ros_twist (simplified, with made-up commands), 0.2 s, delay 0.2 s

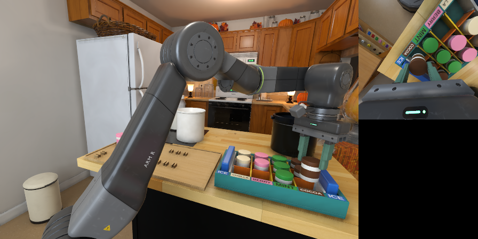R 635 -178 124, 0 1 -100, 24 97 1, 46. Base. Camera 66 -331 337, 56 80 -22, 82 -57 2

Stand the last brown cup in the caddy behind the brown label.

twist: {linear: {x: 0.000, y: 0.001, z: -0.087}, angular: {x: 0.00, y: 0.00, z: 0.00}}
gripper: {position: 0.043}
cmd_vel: {linear: {x: 0.000, y: 0.000}, angular: {z: 0.00}}
